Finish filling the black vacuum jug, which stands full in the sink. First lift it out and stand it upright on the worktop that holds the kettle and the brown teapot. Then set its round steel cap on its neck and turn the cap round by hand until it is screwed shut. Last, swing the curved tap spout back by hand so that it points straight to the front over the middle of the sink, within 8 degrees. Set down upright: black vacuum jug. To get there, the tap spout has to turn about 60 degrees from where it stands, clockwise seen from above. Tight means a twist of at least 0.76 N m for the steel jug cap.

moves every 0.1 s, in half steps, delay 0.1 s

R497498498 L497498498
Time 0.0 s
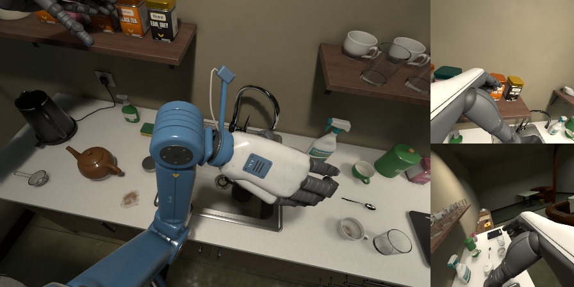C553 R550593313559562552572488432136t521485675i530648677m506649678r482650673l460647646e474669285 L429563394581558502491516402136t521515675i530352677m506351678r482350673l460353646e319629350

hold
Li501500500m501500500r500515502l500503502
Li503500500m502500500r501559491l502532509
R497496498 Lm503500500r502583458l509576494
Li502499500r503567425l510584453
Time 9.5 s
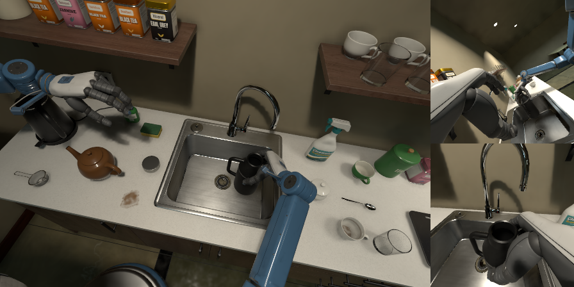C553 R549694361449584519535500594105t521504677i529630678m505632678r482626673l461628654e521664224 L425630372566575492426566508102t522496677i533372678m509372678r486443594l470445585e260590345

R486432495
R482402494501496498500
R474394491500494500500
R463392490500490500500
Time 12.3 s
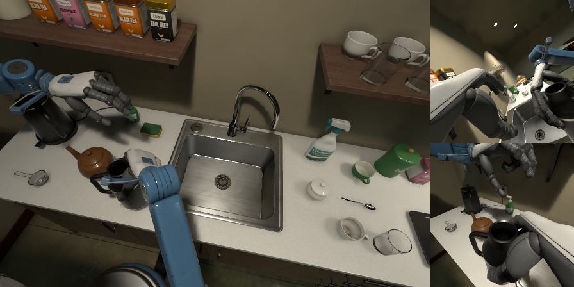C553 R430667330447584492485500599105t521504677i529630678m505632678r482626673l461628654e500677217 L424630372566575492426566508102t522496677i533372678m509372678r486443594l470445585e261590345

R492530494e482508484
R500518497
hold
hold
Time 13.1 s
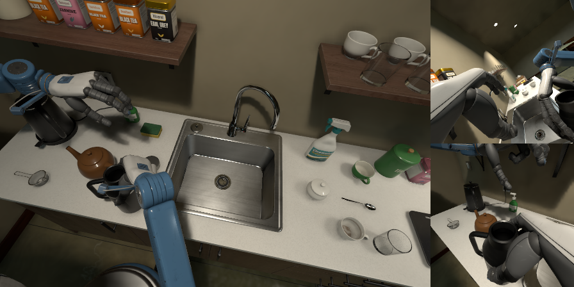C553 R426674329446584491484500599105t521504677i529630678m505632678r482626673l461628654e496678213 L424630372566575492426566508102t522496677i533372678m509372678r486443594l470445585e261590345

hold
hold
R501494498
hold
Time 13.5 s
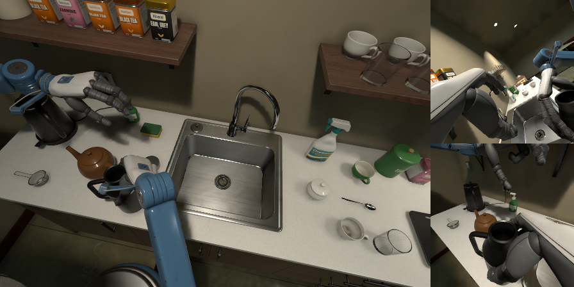C553 R427674329446584491484500599105t521504677i529630678m505632678r482626673l461628654e497678213 L424630372566575492426566508102t522496677i533372678m509372678r486443594l470445585e261590345

R500498497t501528500i499484501m501491500r501496500 L500500497
Rt500510500i500495500m500497500r500499500 L494512498503502510500
Rt501500500i500501500m500501500r500501500 L486526499502502521500
Rt500499500l500501500 L480536503505500531500
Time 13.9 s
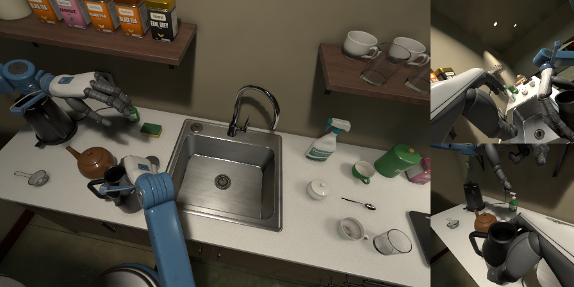C553 R427674329446584491484500599106t521504677i529630678m505632678r482626673l461628654e496678213 L424632372564576492424565508102t522496677i533372678m509372678r486443594l470445585e261588346

R501496498i500501500m500501500r500501500 L475548507504500538500
R504506498499500509500t501500500m500501500r500501500l500502500 L471552509505500541500
R506516499497500518500t501498500i500503500m500503500r500503500l500503499 L469554512505498541500
R507526498496500526500t500493500i500506500m500506500r500508500l500506497 L473558513505496541500
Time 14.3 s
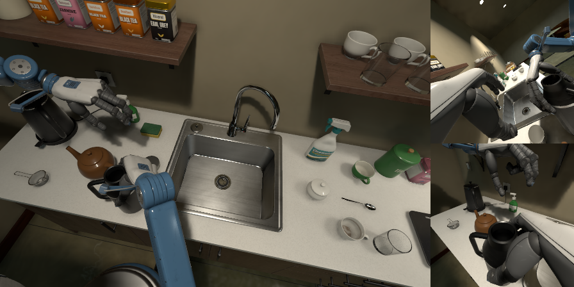C553 R427674329444583491483500599110t521501677i529632678m505634678r482627673l460630654e496678212 L418643374544590494411544510102t522496677i533372678m509372678r486443594l470445585e266569350

R507530498495500531500t500489500i501508500m500508500r500513500l500510496 L482564514505496541500e587402527
R508534499495502534500t500494500i501505500m501505500l500510496 L506578509506496539500e612422533
R506534499494502535500m501501500 L531588498506496536500e632452537
R506534499492502534500r501501500 L558588485504496528500e642480537
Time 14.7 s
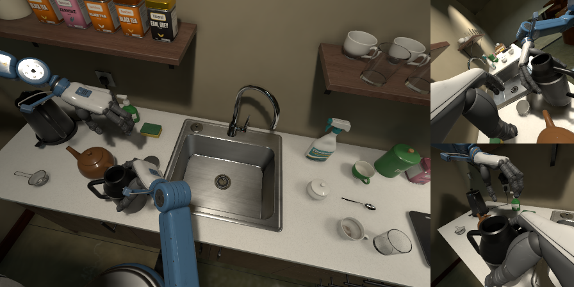C553 R427680329428569488483500598128t521491677i530641678m505641678r482640673l461638651e493678205 L413658378518598497402518507102t522496677i533372678m509372678r486443594l470445584e282551355

R506532499495502531500m500499500 L578580478504498518500
R504524498496502526500 L587574472505500511500
R500518497496502519500 L587568469504500505500
R500508497497502510500 L573554472503500502500
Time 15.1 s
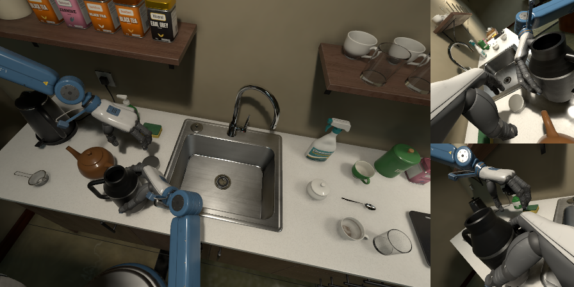C553 R427685330414549485483500599127t521492677i530641678m506641678r483641673l461641649e488680201 L426677375502600498400502506102t522496677i533372678m509372678r486443594l470445585e311548362

R497502498 L555540476503500502500
L531520485
R496498499501500498500 L511506491
hold
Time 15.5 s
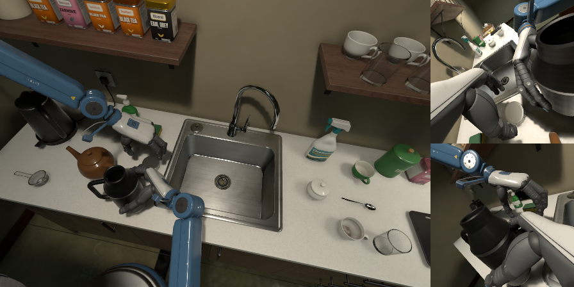C553 R427686329412545485484500599127t521492677i530641678m506641678r483641673l461641649e486680200 L438686371499600500400499506102t522496677i533372678m509372678r486443594l470445585e330550362

hold
hold
hold
L501498496
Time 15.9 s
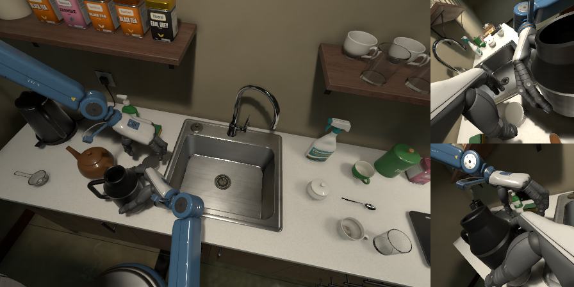C553 R427686330412545485484500599127t521492677i530641678m506641678r483641673l461641649e486680200 L438686371500600500400500505102t522496677i533372678m509372678r486443594l470445585e330549362

hold
hold
hold
Rt500504500i500496500m500497500r500497500l500501500 L497524498t500498500i500503500m500503500
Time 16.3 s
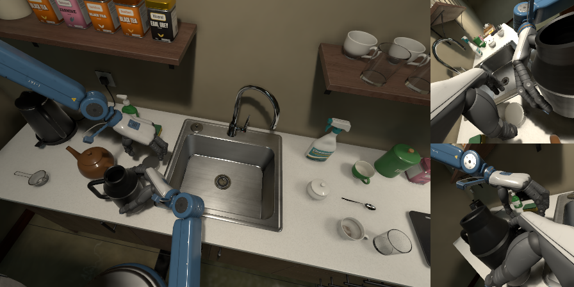C553 R427686330412545485484500599127t521492677i530641678m506641678r483641673l461641649e486680200 L438686371500600500400500505102t522496677i533372678m509372678r486443594l470445585e331549362

Rt500507500i500493500m500493500r500493500l500499501 L497552498t500497500
Rt500509500i500490500m500491500r500491500l500495502 L496574495t500501500i500499500m501500500
Rt500510500i500490500m500490500r500490500l500493503 L498578496t500494500i500503500m500503500r500500499l500500499
Rt500510500i500490500m500490500r500490500l500494503 L498568496t500500499i500501500m500501500r500500501l500500501
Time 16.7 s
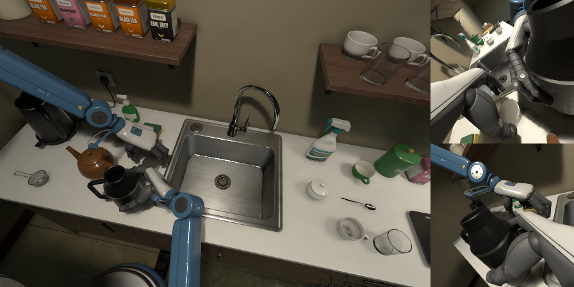C553 R427686330412545485484500599110t522501677i530631678m506633678r483632673l461638651e486680200 L438698371500600500400500506100t522494677i533373678m509374678r486443594l470445584e332557363

Rt500506501i500497501m500499500r500499500l500495502 L497550498t499500500i500501500r500500501l500500501
Rt500521501i499491501m500497500r500498500l500494502 L497524498t500501500m500499500
Rt501536500i499485501m500494500r500497500
Rt501539498i499481500m500491499r500495500 Lt500499500
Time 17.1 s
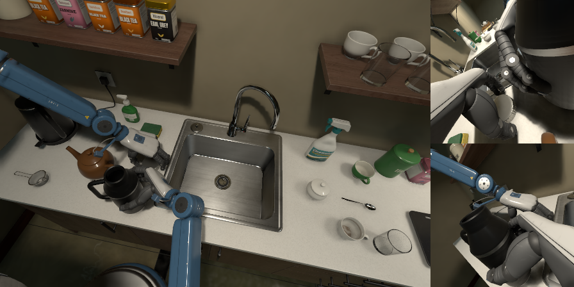C553 R427686330412545485484500599106t522503677i530629678m506631678r482630673l461630654e486680200 L438707371500600500400500506097t521493677i533375678m509375678r486443594l470445585e334567364

Rt501539498i500480500m500490499l500499501 L497498498
hold
hold
R496498499
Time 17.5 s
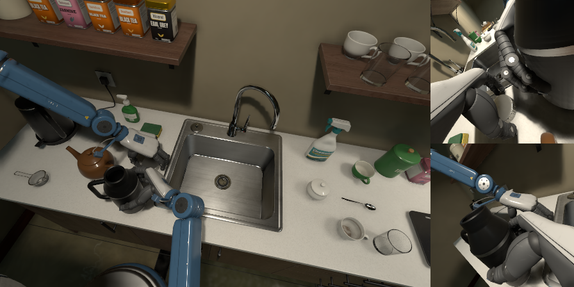C553 R427686330412545485484500599105t522503677i530629678m506631678r482630672l460629654e486680200 L438707371500600500400500506096t521493677i533375678m509375678r486443594l470445585e334567364

R494498501 L496498499
hold
hold
hold
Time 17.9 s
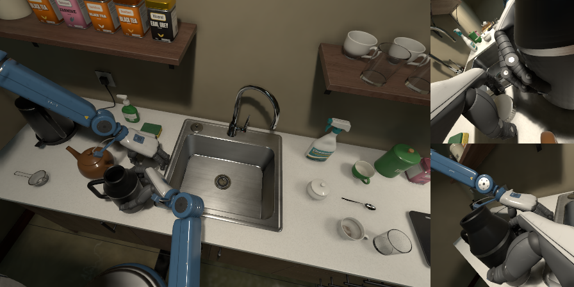C553 R427686330412545485484500599105t522503677i530629678m506631678r482630672l460628655e486680200 L438707371500600500400500505096t521493677i533375678m509375678r486443594l470445585e334567364

Lt500497500i500503500m500503500
Lt500494500i500506500m500507500
Lt500491500i500509500m500510500
Lt500490500i500510500m500511500
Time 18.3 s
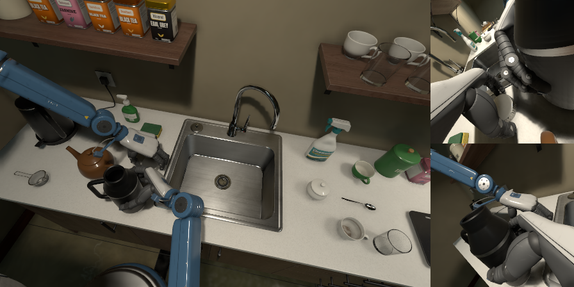C553 R427686330412545485484500599105t522503677i530629678m506631678r482630672l461628655e486680200 L438707371500600500400500505087t522488677i533379678m509380678r486443594l470445585e334567364

Lt500490500i500510500m500511500
Lt500490500i500510500m500511500
Lt500503500i500511500m500499500
Li500511499
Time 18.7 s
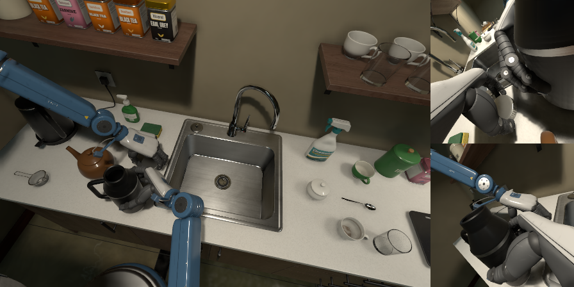C553 R427686330412545485484500599105t522504677i530629678m506631678r482630672l461628655e486680200 L438707371500600500400500505070t522482677i533392678m509389679r486443594l470445585e334567364

Lt500492499i500502499m500505498r500500499l501500499
Lt501474497i499504499m500513497r500500496l501500496
Lt503461494i499511498m500518496
Lt503462493i498516497m499519496r500500496l501499496
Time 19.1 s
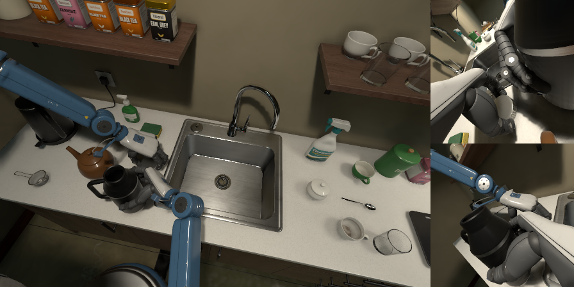C553 R427686330412545485484500599105t522503677i530629678m506631678r482630672l461628655e486680200 L438707371500600500400500505068t522481677i534394678m509390678r486443592l470445583e334567364

L498482499t502462492i498519496m499522494r500500496l501499496
L498456499r500500496e483478500
L497428498500502500500r500499496l500499497
L496408495500508500500r500499496l500499497
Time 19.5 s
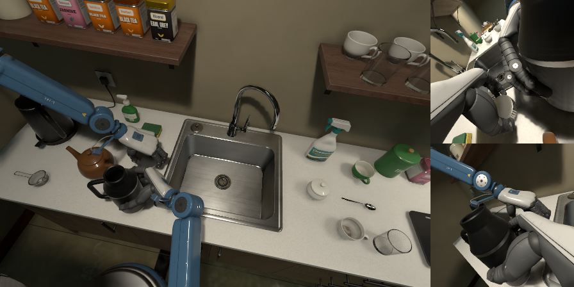C553 R427686330412545485484500599105t522503677i530629678m506631678r482630672l461628655e486680200 L438702371500600500400500505066t522480677i534395678m509390678r486443587l470444578e333564364

L497398490500514500500
L495394489500518500500r499499496l500499497
L495394489499522502500
L495394489497522500500e444496499
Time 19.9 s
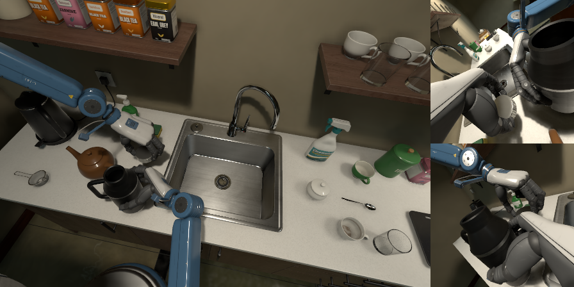C553 R427686330412545485484500599105t522504677i530629678m506631678r482630672l461628655e486680200 L437681369500600501401500516066t522480677i534395678m509390678r486442582l470442574e325552363

L497396488497522500500r500498498l500499498
L495396489497522500500
L495396484497524500500
L493398475497524500500r499498499
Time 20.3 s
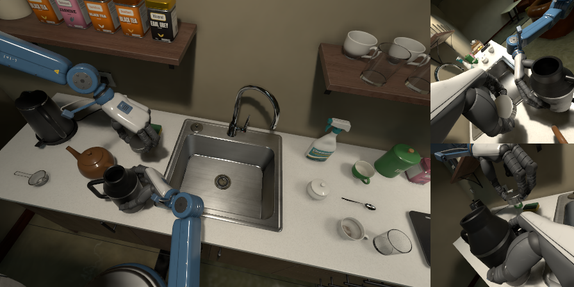C553 R427686330412545485484500599105t522504677i530629678m506631678r482630672l461628655e486680200 L437659367500600501405500532066t522480677i534395678m509390678r486440580l469441572e316547362

L489410457499526502500
L483430435499528502500
L477458413497528500500
L475482402497526500500
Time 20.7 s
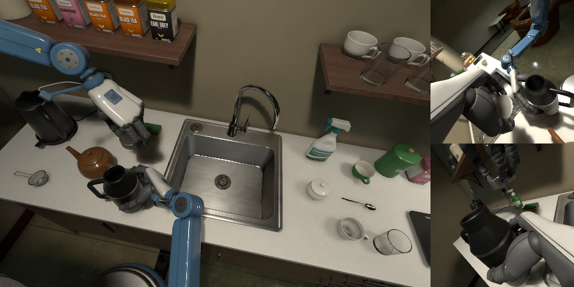C553 R427686330412545485484500599105t522504677i530629678m506631678r482630672l460628655e486680200 L434643357500600501413500549066t522480677i534395678m509390678r485439579l469441572e311541360

L473500398499524502500
L474506399499522502500
Rt500538497 L478506412497520500500
L480504429497516500500
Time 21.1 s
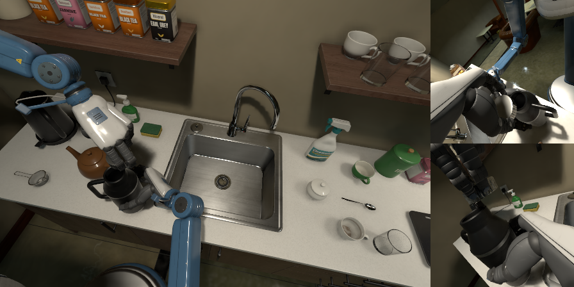C553 R427686330412545485484500599105t522504677i530629678m506631678r482630672l461628655e486680200 L429643337500600501423499563066t522480677i534395678m509390678r485439579l469441572e309538359

L486504455497510500500
L491500479
L496500495
hold
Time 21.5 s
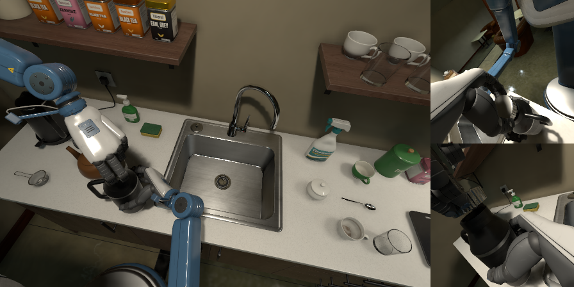C553 R427686330412545485484500599105t522504677i530629678m506631678r482630672l460628655e486680200 L427643329500600501427500568066t522480677i534395678m509390678r485439579l469441572e309538359

hold
hold
L498500489507500508500
L496506482512500514500
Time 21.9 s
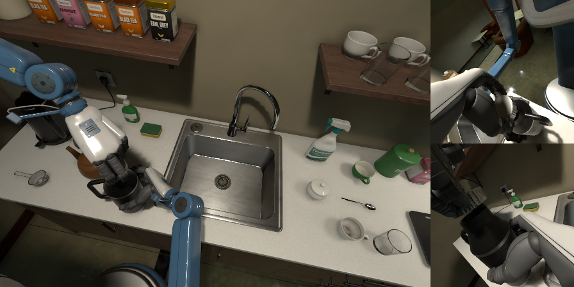C553 R427686330412545485484500599105t522504677i530629678m506631678r482630672l461628655e486680200 L427644329500600500426500568066t522480677i534395678m509390678r485439579l469441572e309538359

L501508481515502516500
L504510488515502513500
L502508494509500509500
L494506501
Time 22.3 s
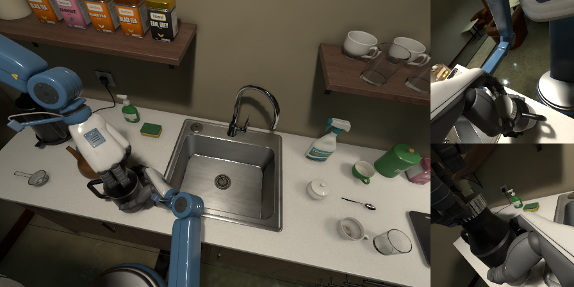C553 R427686330412545485483500599105t522504677i530630678m506631678r482631672l460628655e486680201 L428646327489599510428485568066t522480677i534395678m509390678r485439579l469441572e321527356

L488502506500500497500
L485502507496500495500
L486502505493500490500
L489504505488500486500
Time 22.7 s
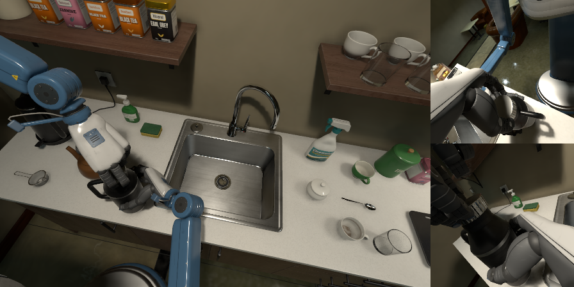C553 R427686330412545485484500599105t522504677i530630678m506631678r482631672l461628655e486680200 L426647328490599509427487568066t522480677i534394678m509390678r485439579l469441572e320528356

L492508504486500485500
L494512501488500489500
L497514498
L501512496498500499500
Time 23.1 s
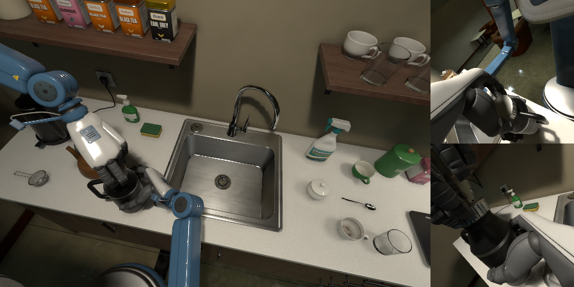C553 R427686330412546485484500599105t521504677i530630678m506631678r482631672l460628655e486680200 L426649328500600500427500568066t522480677i534395678m509390678r485439579l469441572e310540359

L501510496
L499510494
hold
L498504496t501461492i498516497m500520495
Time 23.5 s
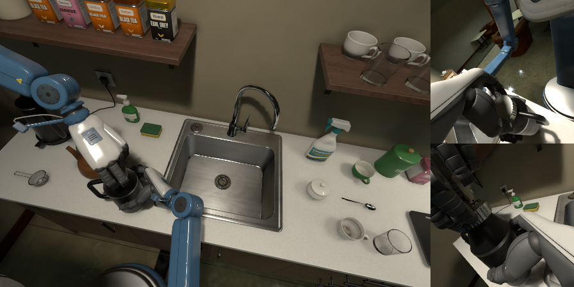C553 R427686330412545485484500599105t521504677i530630678m506631678r482631672l461628655e486680200 L426651328500600500427500568066t522481677i533396678m508391677r485439579l469441572e310541360

hold
Rt500537498i499480500m500489500r501494501
L500502497
L500490497
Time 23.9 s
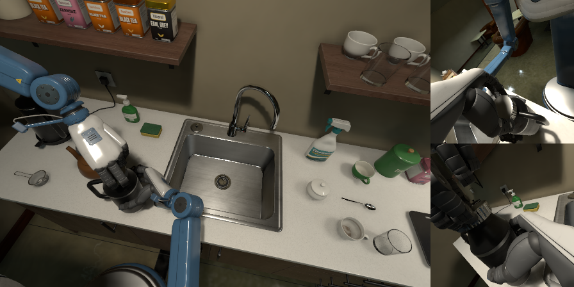C553 R427686330412545486484500599105t521504677i530630678m506631678r482631673l461628655e486680200 L426651328500600500427500568066t522481677i533396678m509391677r485439579l469441572e310541360

L500478497
L500478497500510500500
L497490498500520500500
L497502498500524500500
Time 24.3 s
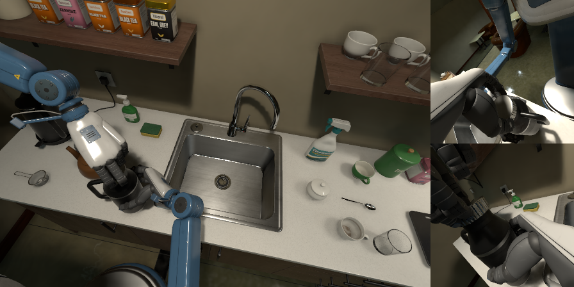C553 R427686330412546486484500599105t521504677i530630678m506631678r483631673l460628655e486680200 L426648328500600500430500572066t522481677i533396678m509391678r485439579l469441572e310541360

L497506500500524500500
L498510499500516500500
L498512499
L498512496
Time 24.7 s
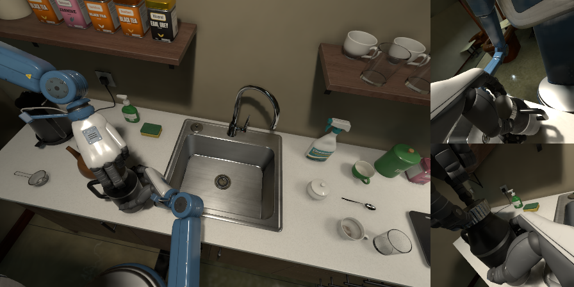C553 R427686330412546485484500599105t521504677i530629678m506631678r483631673l461628655e486680200 L426650328500600500441500581066t521481677i533396678m509391678r485439579l469441572e311547361

L498512496500502500500
L497506498500514500500
L498500499500524500500
L498500499500520500500
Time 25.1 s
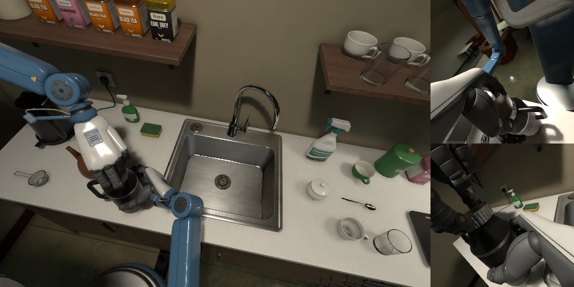C553 R427686330412546486484500599105t521504677i530630678m506631678r483631673l460628655e486680200 L425652328500600500446500584066t522481677i533396678m509391678r485439579l469441572e312549362

hold
hold
L497500498500514500500
L497502498500526500500
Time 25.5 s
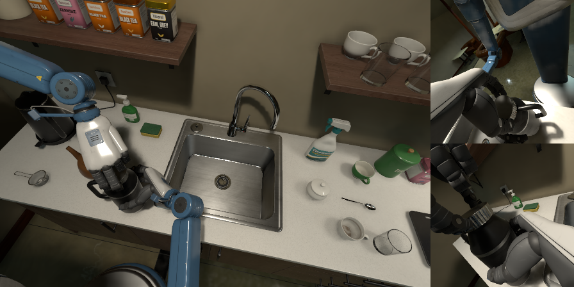C553 R427686330412546486484499599105t522504677i530630678m506631678r483631673l460628655e486680200 L425652329500600500452500588066t522481677i533396678m509391678r485439579l469441572e314551362

L500502497500522500500
hold
hold
hold
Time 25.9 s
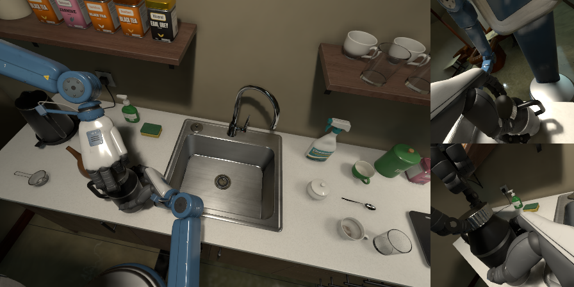C553 R427686330412545486484499599105t522504677i530629678m506631678r483631673l460628655e486680200 L425652329500600500463500593066t522481677i533396678m509391678r485439579l469441572e317553363

L496502499500522500500
L496502502500546500500
L499502502500568500500
L500502503502582501500
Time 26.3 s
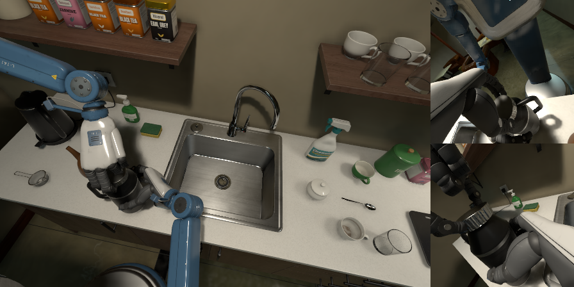C553 R427686330412546486484500599105t522504677i530630678m506631678r483631673l460628655e486680200 L425652329501600500484500599066t522481677i533396678m509391678r485439579l469441572e320556363

L500502503502588501500
L502502501503588502500
L502502501503588502500
L502500501503588502500
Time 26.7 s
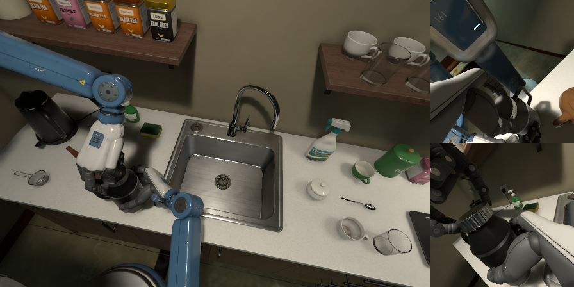C553 R427686330412546486484499599105t521504677i530630678m506631678r483631673l460628655e486680200 L425652331502600499545500589066t523481677i533396678m509391678r485439579l469441572e336559363

L503502502503590502500
L503500502503590502500t499461492m500520494
L503500500503588502500e557514487
L504500498504586501500e535562496
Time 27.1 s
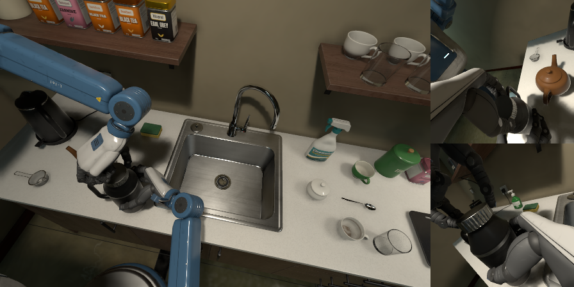C553 R427686330412546486484499599105t522504677i530630678m506631678r483631673l460628655e486680200 L425652332500600498590500545066t523481677i533396678m509391678r485439579l469441572e352558360

L504500498504576501500e520580500
Re503504510 L502500497503560500500e514554498
L501500496503536500500
hold
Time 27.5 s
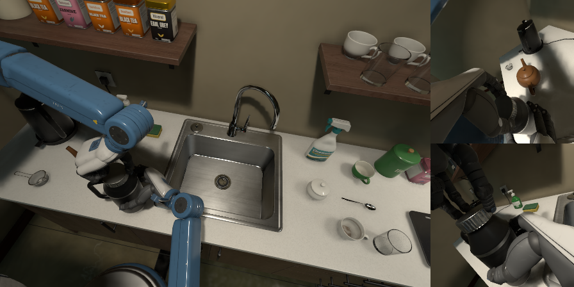C553 R427686330412546486484499599105t521504677i530629678m506631678r483631673l460628655e486681200 L426652333500600499600500497066t523481677i533396678m509391678r485439579l469441572e356570360

hold
hold
L498500496501504498500t498471495i499512498m500515496
L498500496501508498500t499490499i500504499m500505499
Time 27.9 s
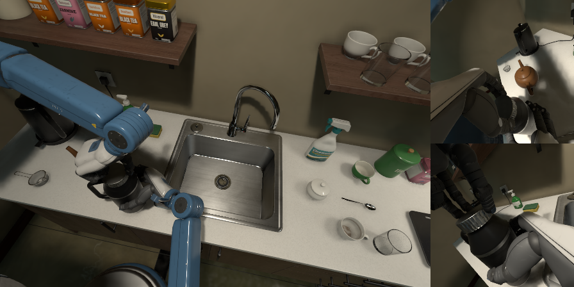C553 R427686330412546486484499599105t521504677i530629678m506631678r483631673l460628655e486681200 L427652333499600500600501494066t523481677i533396678m509391678r485439579l469441572e357570360

L498500496501510498500t500501500i500499500m500500501
L498500496500508497500m499500500
Li499500500m500499500
L498500496500496500500t499500500i499500500
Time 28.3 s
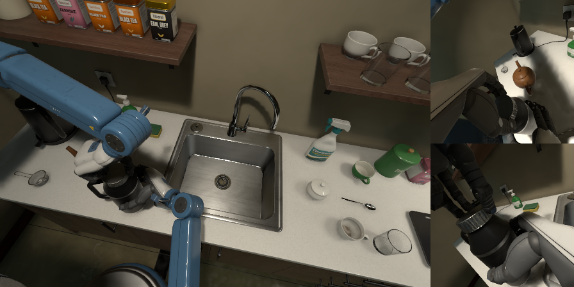C553 R427686330412546486484500599105t521504677i530630678m506631678r483631673l460628655e486681200 L427653333500600500599500488071t524483677i534393678m509389678r485439579l469441572e357569359

L499498492500488500500t499502500i500498500m500498500
L498498489500484500500t498505500i500492500m500494500r500502503l501502503
L498498486500482500500t498507500i500486500m500490500r500501505l500502505
L497498488500484500500t498504500i499486500r501504506l501502508
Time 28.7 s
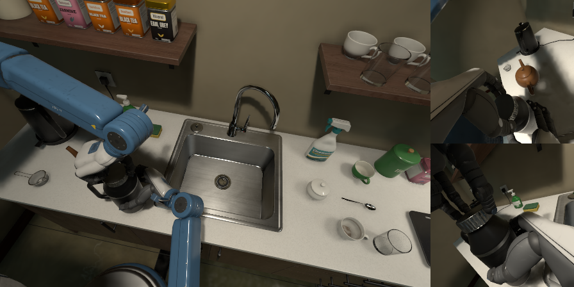C553 R427686330412546485484500599105t521504677i530630678m506631678r483631673l460628655e486681200 L427653331499600500600501497080t523487677i534387678m509384678r485440581l469442574e357570359

L496498492500490500500t499500500i500494500m500497500r500502508l501502506
Li500501500r500500505l501500504
Lr500499505l501500502
Lr500500503l501500502
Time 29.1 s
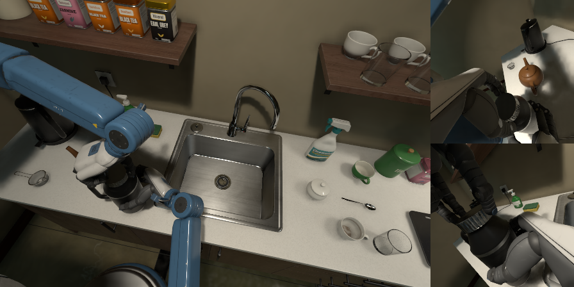C553 R427686330412546485484500599105t521504677i530629678m506631678r483631673l460628655e486681201 L427653330499600500600501503088t521488677i533379678m509379678r486442590l469444581e357571359

Rt501538498r500495500 Lt500499500i500501500m500502500r500501504l501501503
Lt500495500i500505500m500505500
Lt500492500i500508500m500508500
Lt500490500i500510500m500510500
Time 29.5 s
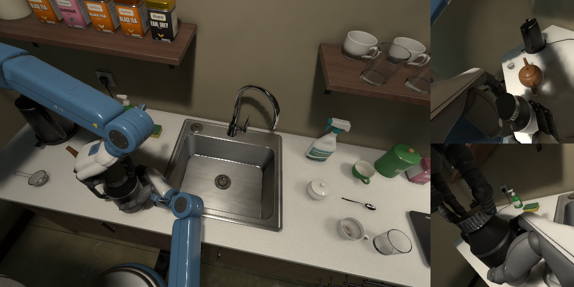C553 R427686330412546485484500599105t521504677i530629678m506631678r482631673l460628655e486681201 L427653330499600500600501503081t522485677i533382678m509382678r486443594l470445584e357571359

Lt500489500i500510500m500511500
L497498498t500502500i500505500m500511500
Lt500495500i500503500m500503499r500500499
Lt501479497i499509499m499508497r500500496l500499497
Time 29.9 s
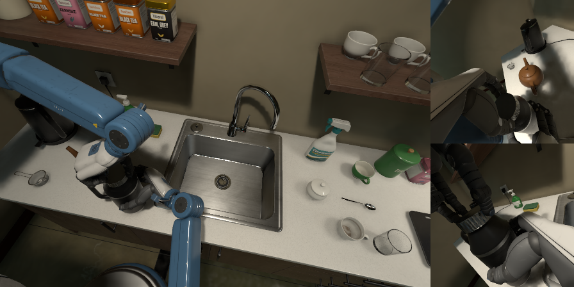C553 R427686330412546485484500599105t521504677i530629678m506631678r482631673l460628655e486681200 L426652330499600500600501503072t521484677i534389678m509391679r486443594l470445584e357571359

Lt502464493i499515497m499513495l501500496
Lt503462493i498517497m499516495r500500496l501499496
L497498498500504497500t503461492i498521496m500519495r500500496l501499496
L497496498500524497500r500500496
